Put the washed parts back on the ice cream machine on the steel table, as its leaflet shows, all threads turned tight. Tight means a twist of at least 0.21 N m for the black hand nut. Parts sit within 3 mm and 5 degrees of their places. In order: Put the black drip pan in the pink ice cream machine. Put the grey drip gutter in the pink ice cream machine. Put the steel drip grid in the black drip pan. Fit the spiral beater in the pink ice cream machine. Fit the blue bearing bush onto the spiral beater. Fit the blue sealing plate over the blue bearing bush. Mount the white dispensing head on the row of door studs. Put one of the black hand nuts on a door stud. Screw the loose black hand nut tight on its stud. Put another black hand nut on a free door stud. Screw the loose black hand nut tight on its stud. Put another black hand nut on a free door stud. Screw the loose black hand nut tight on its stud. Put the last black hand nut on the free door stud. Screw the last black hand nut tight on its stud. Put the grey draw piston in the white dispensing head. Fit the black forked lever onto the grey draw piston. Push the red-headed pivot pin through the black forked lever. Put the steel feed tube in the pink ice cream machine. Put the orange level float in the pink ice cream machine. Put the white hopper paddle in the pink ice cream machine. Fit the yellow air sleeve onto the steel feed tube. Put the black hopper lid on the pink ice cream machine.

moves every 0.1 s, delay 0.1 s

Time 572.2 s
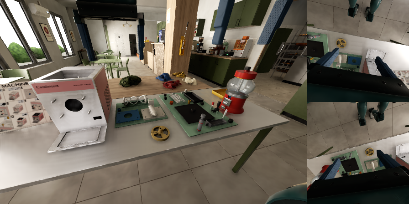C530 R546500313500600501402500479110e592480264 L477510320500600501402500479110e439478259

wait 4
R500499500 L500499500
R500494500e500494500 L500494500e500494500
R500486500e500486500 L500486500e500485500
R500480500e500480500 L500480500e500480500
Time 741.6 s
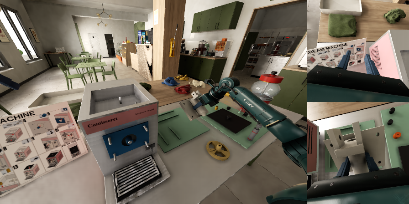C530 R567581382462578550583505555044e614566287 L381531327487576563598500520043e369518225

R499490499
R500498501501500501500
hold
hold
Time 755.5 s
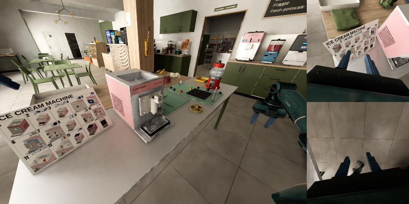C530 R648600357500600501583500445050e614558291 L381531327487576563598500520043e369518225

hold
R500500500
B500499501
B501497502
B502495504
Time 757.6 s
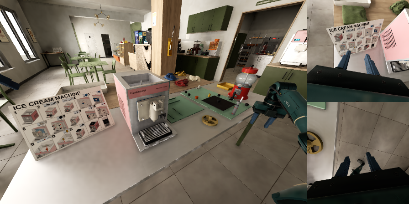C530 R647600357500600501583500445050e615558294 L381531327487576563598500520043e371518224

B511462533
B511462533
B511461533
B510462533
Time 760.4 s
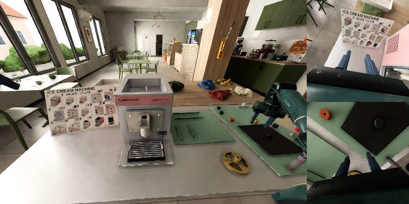C530 R647600357500600501583500445050e614558292 L381531327487576563598500520043e370518224

B494480517
B494477518
B493475521
B493473523
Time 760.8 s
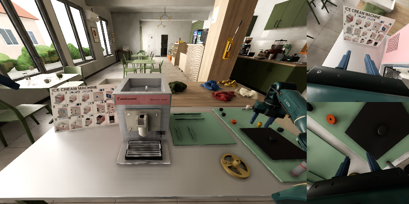C530 R647600357500600501583500445050e615558292 L381531327487576563598500520043e371518224

B492471525
B492469526
B491467527
B491466529
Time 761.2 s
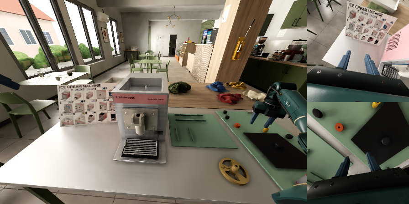C530 R647600357500600501583500445050e615558292 L381531327487576563598500520043e371518223

B490464530
B490463531
B490462532
B490461533
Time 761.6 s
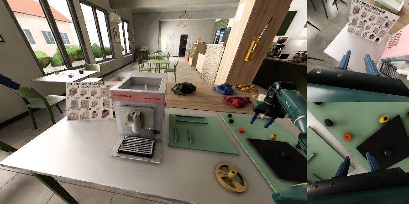C530 R647600357500600501583500445050e614558291 L381531327487576563598500520043e369518225

B490462532
B490461533
B490461533
B489461533
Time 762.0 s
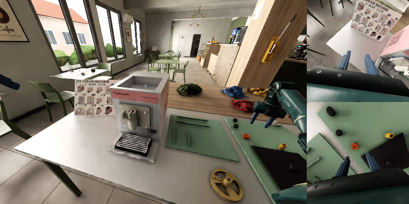C530 R647600357500600501583500445050e615558293 L381531327487576563598500520043e372518223

B489461533
B490462532
B491463531
B491465530
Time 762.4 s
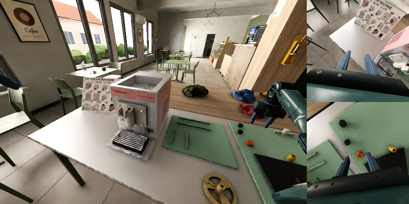C530 R647600357500600500583500445050e613558291 L381531327487576563598500520043e369518225

B491466529
B491468527
B491469526
B492471524
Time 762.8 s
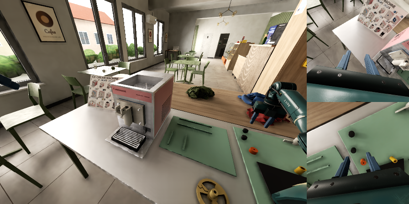C530 R647600357500600500583500445050e614558292 L381531327487576563598500520043e371518223

B493473523
B494476520
B494478518
B494481517
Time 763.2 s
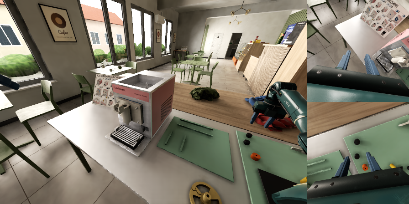C530 R647600357500600500583500445050e614558291 L381531327487576563598500520043e369518225

B495484514
B496486512
B497489509
B498492507
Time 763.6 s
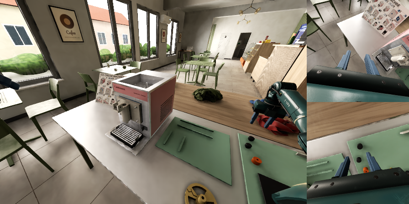C530 R647600357500600501583500445050e614558291 L381531327487576563598500520043e370518224

B499495504
hold
hold
hold
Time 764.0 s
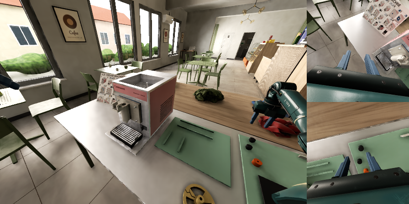C530 R647600357500600501583500445050e613558291 L381531327487576563598500520043e369518225

hold
hold
R501513497
R501527493
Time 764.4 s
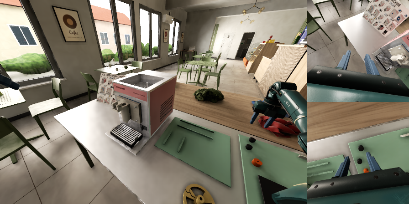C530 R648604356500600500583500445050e614559290 L381531327487576563598500520043e369518225

R502532492
R502528493500501500500
R500517495
R500506498
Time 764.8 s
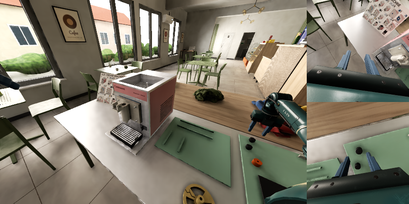C530 R648614354500600500583500444050e616564286 L381531327487576563598500520043e369518225

hold
hold
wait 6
R500500499
hold
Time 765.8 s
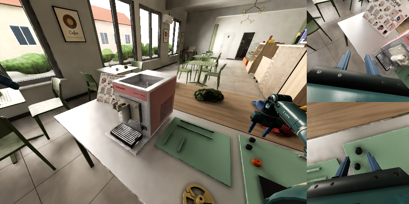C530 R648614354500600500583500444050e616564286 L381531327487576563598500520043e369518225

hold
hold
R501511500
R502521499
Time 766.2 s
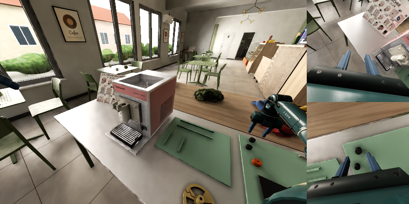C530 R648617354500600500583500444050e616565286 L381531327487576563598500520043e369518225

R501524499
R501521499
R501516500
R500513500
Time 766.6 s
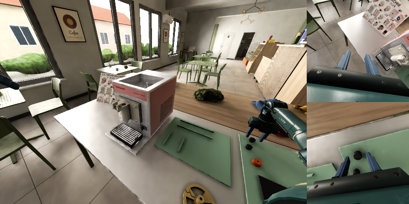C530 R649624353500600500583500444050e614568286 L381531327487576563598500520043e369518225

R500512500
R500510500
R500506500
hold
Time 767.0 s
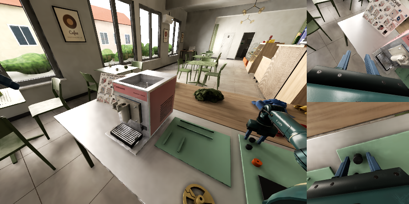C530 R649629353500600500583500444050e613569287 L381531327487576563598500520043e369518225

hold
R500499500500499500460
R500500500500499500460
R500500500500500500460
R500500500500500501460
